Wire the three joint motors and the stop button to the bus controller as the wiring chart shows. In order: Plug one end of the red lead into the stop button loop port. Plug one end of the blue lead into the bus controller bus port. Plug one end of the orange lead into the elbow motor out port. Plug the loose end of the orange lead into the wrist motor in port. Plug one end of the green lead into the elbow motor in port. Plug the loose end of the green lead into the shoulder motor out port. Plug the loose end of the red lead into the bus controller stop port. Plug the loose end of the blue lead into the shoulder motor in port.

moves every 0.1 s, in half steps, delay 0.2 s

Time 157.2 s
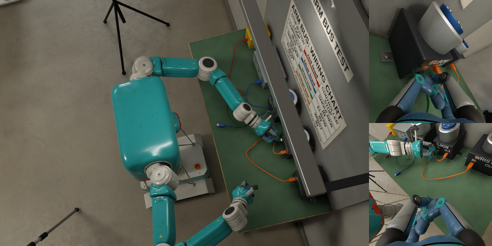C569 R522848308528567569514568428019t500509611i482500573m500541623r513500596e443819236 L562881363575532442525405480016t500492611i483500575m500462623r513500597e482862453

Rt500514483 L475494488547506514500e517408471
L481500493545506515500t500485480e509426468
Rt500514482 L492502498532506509500t500485479
Rt500514481 L504502500516504505500
Rt500514480 L514500504506500501500t500486482
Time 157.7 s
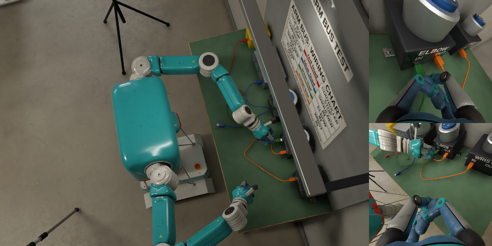C569 R522848308528567569514568428019t500509611i482500573m500541623r513500596e443819236 L558882361567557453532420449019t500492611i483500575m500459623r513500597e485845448

L520498502
Rt500513483 L518496501
L519496507t500485480
Rt500514482 L517498510
Rt500514481 Lt500486483
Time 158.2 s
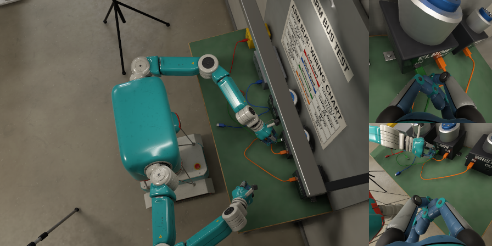C569 R521848307528567569514568428019t500509611i482500573m500541623r513500596e443819236 L560882360566560455532423445018t500491610i483500575m500459623r513500596e485842444

Rt500514480
Lt500486482
Rt500513483 L509500505t500486481
Lt500485480
Rt500514482 L506498506
